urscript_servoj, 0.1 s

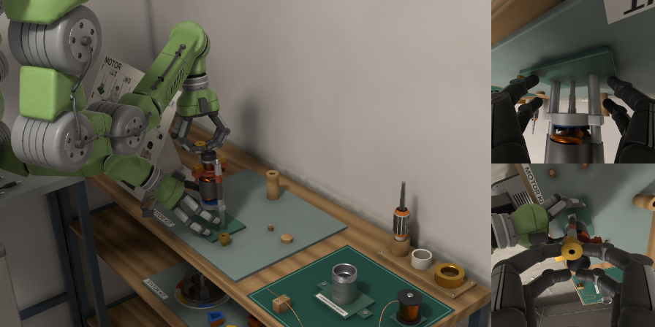R joints -28 -17 77 51 103 160 149, 434 -43 202, -4 -15 -99, 97 -25 0, 19, tips 19 -18 131, 18 16 131, -18 10 129, -18 -10 129. L joints -41 -13 -7 108 153 48 97, 430 -51 42, 66 -36 -66, 47 88 0, 93, tips 19 54 147, 18 -55 146, -18 -54 147, -18 54 147. Torso joints 800. Base. Camera -329 -1300 927, 51 73 -46, 81 -59 -5
servoj([-0.4817, -0.3002, 1.3503, 0.8898, 1.7903, 2.7859, 2.6018]) # right
rq_move(217) # right
set_thumb([0.019, -0.018, 0.131]) # right
set_index([0.018, 0.016, 0.131]) # right
set_middle([-0.018, 0.010, 0.129]) # right
set_ring([-0.018, -0.010, 0.129]) # right
servoj([-0.7111, -0.2201, -0.1295, 1.8924, 2.6756, 0.8375, 1.6858]) # left
rq_move(67) # left
set_thumb([0.019, 0.054, 0.147]) # left
set_index([0.018, -0.055, 0.146]) # left
set_middle([-0.018, -0.054, 0.147]) # left
set_ring([-0.018, 0.054, 0.147]) # left
set_torso([0.800])
set_base([0.000, 0.000, 0.0000])

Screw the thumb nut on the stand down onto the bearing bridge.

servoj([-0.4816, -0.2929, 1.3472, 0.8844, 1.7906, 2.7843, 2.5997]) # right
rq_move(220) # right
set_index([0.018, 0.017, 0.131]) # right
set_middle([-0.018, 0.012, 0.129]) # right
set_ring([-0.018, -0.012, 0.129]) # right
servoj([-0.7177, -0.2106, -0.1405, 1.8623, 2.6563, 0.8261, 1.7043]) # left
rq_move(48) # left
set_thumb([0.020, 0.055, 0.147]) # left
set_index([0.018, -0.064, 0.145]) # left
set_torso([0.799])
set_base([0.000, 0.000, 0.0001])
